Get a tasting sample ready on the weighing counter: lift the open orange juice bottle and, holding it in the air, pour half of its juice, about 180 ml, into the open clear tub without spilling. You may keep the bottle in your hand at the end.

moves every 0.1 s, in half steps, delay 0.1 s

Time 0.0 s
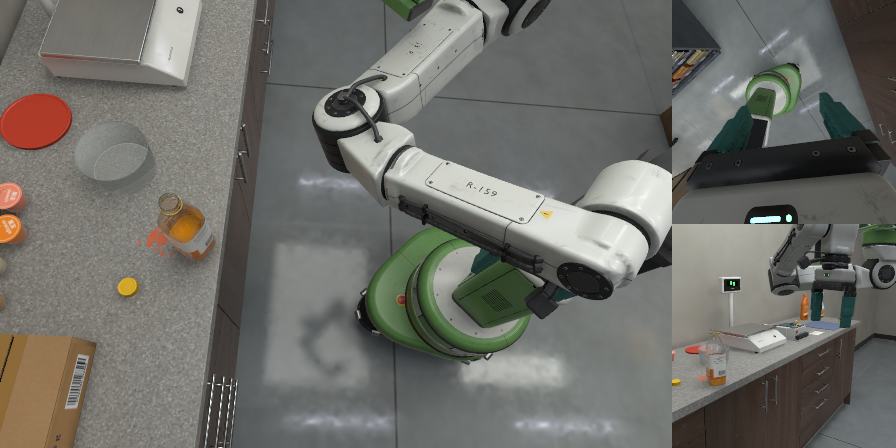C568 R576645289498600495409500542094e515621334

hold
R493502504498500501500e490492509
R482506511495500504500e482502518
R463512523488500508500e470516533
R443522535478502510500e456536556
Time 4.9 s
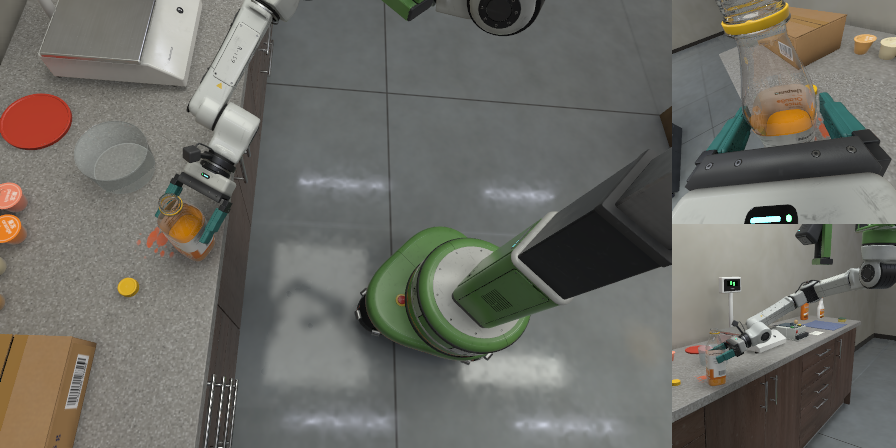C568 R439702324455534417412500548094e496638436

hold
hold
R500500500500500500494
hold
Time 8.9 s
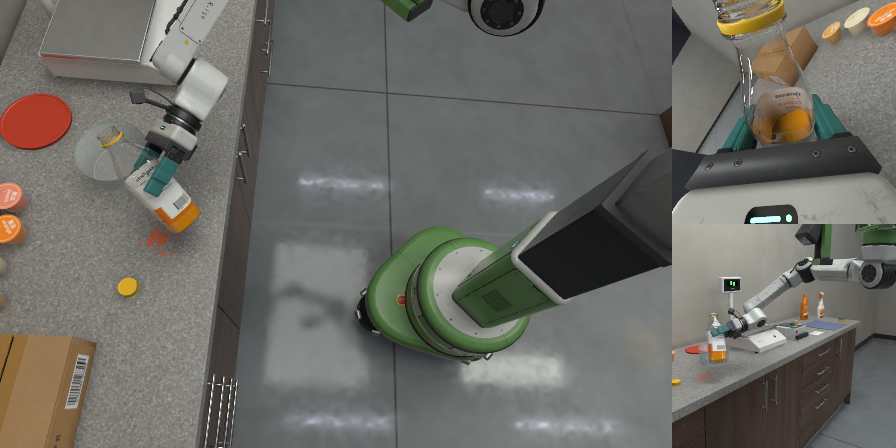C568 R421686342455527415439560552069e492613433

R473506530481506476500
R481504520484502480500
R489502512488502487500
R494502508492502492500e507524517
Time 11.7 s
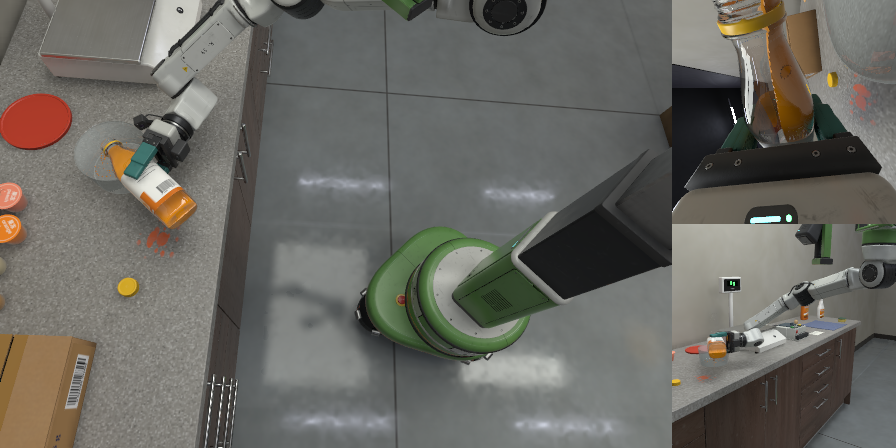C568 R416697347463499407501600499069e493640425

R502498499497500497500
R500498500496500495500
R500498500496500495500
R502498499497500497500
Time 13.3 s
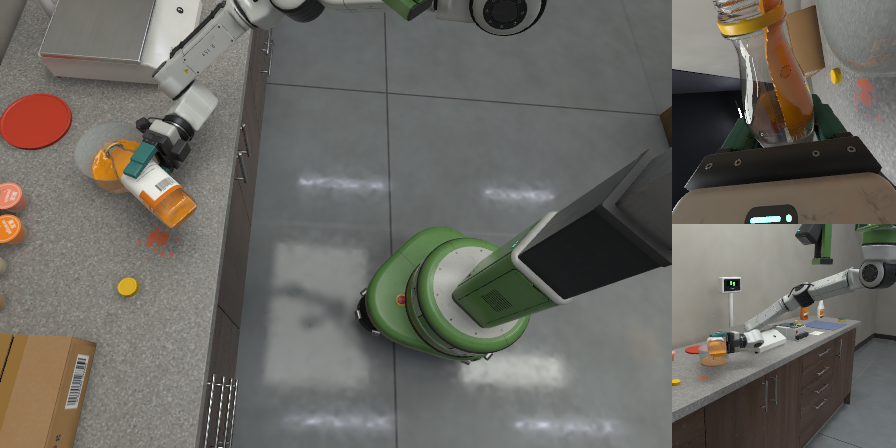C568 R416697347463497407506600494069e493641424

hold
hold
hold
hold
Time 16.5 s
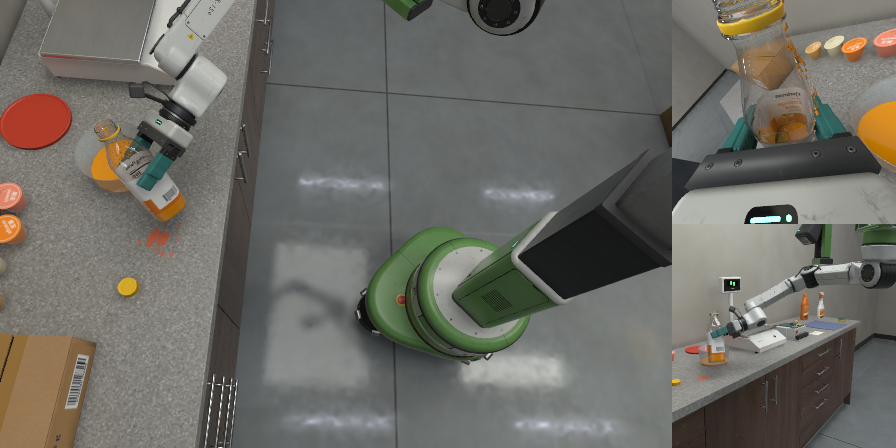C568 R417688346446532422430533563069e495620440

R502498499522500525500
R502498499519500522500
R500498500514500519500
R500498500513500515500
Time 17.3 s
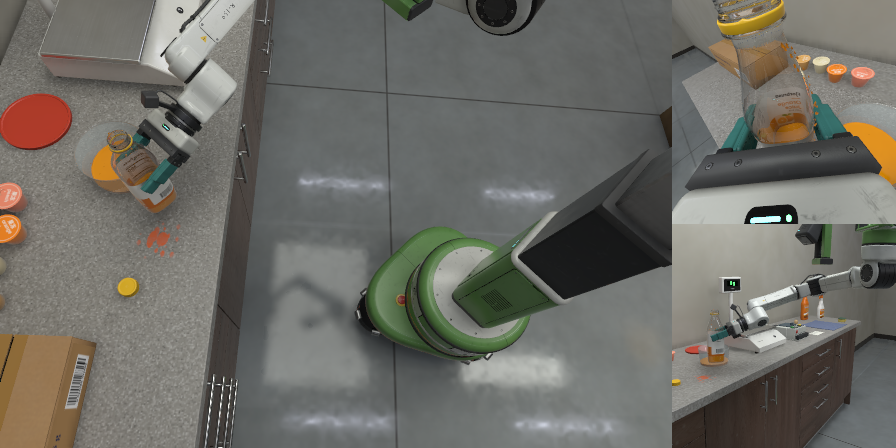C568 R417687346437534430426501567069e499631446

hold
hold
hold
hold
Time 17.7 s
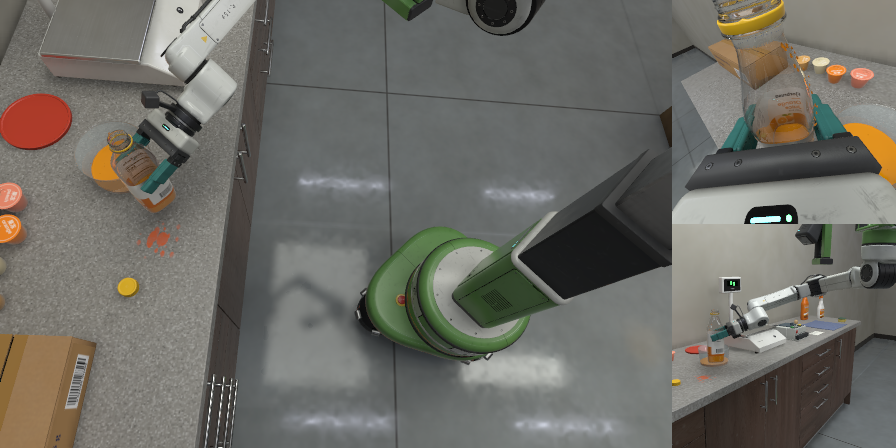C568 R417687346437534430426500567069e500631446

hold
hold
hold
hold
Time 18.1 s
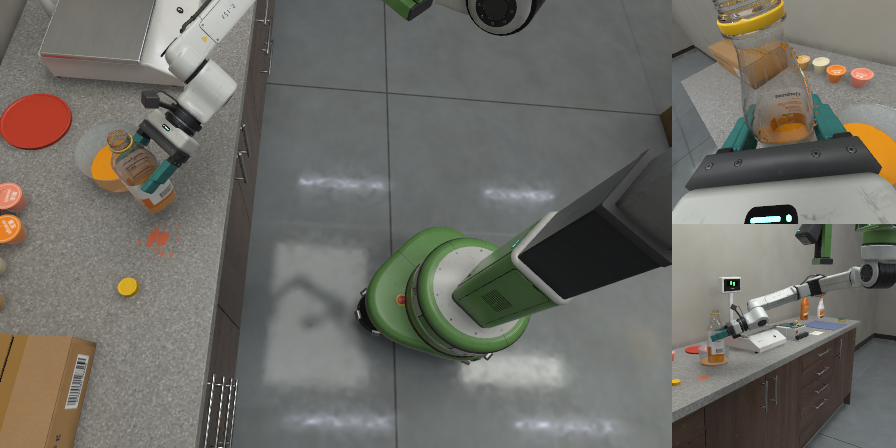C568 R417687346437534430426500567069e500631446

hold
hold
hold
hold
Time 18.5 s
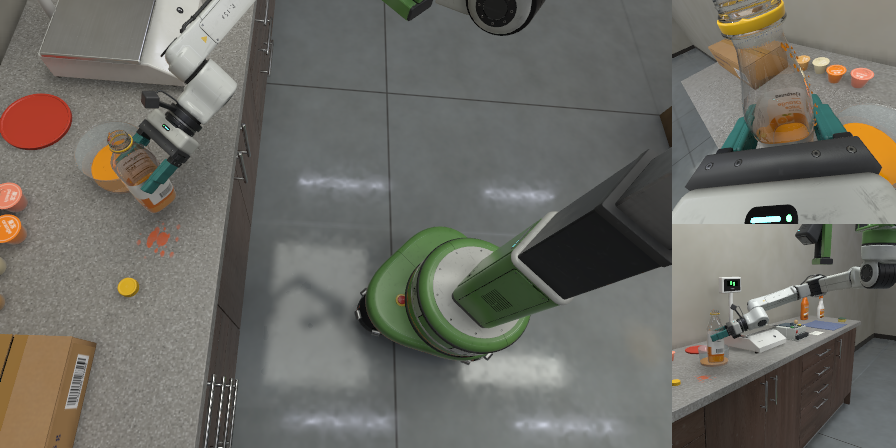C568 R417687346437534430426500567069e500631446

hold
hold
hold
hold
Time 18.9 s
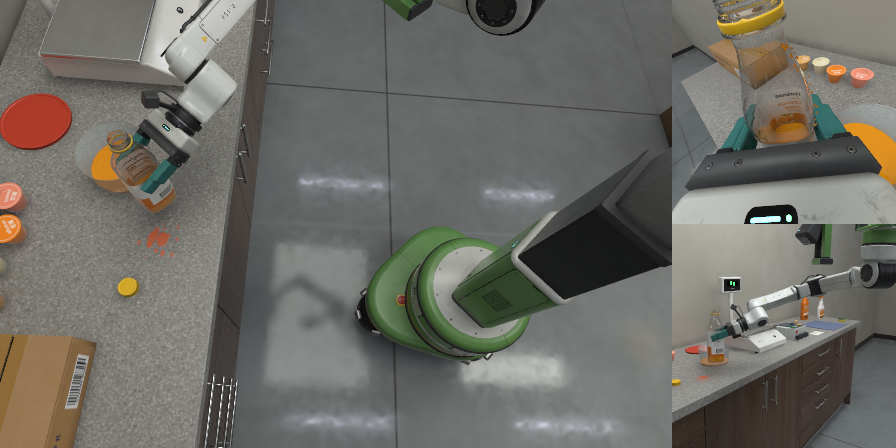C568 R417687346437534430426500567069e500631446

hold
hold
hold
hold
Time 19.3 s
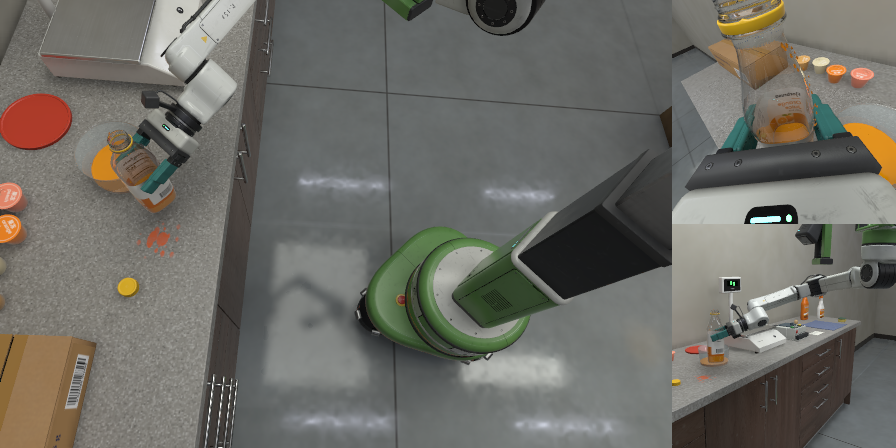C568 R417687346437534430426500567069e500631446

hold
hold
hold
hold
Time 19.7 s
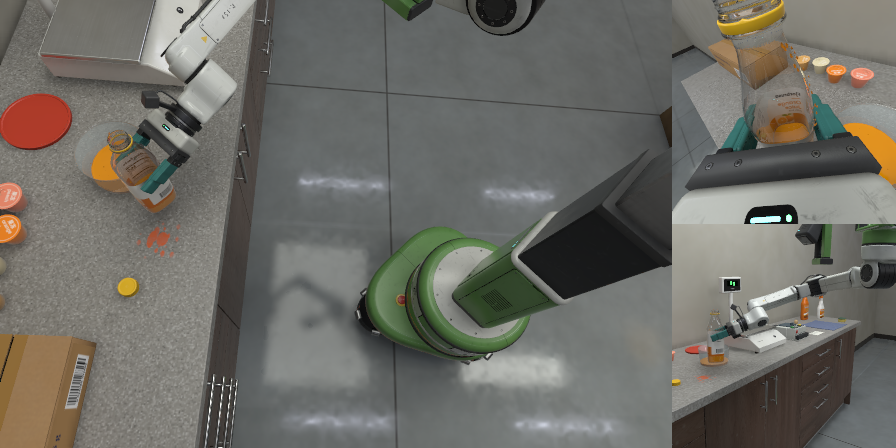C568 R417687346437534430426500567069e500631446

hold
hold
hold
hold
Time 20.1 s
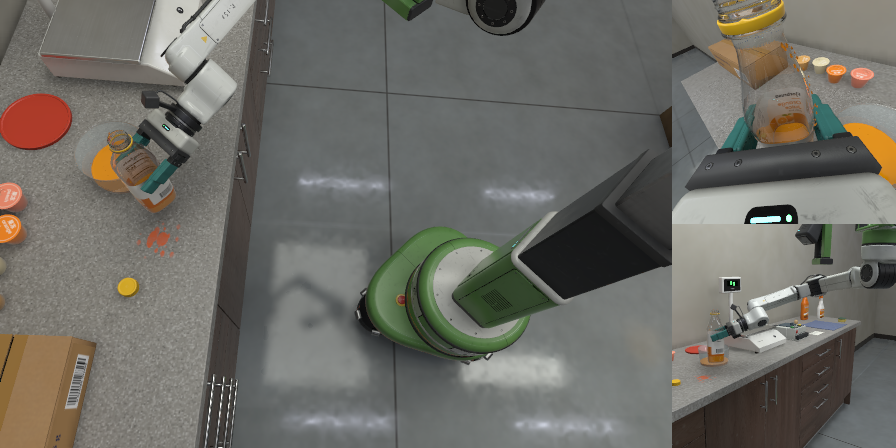C568 R417687346437534430426500567069e500631446

done
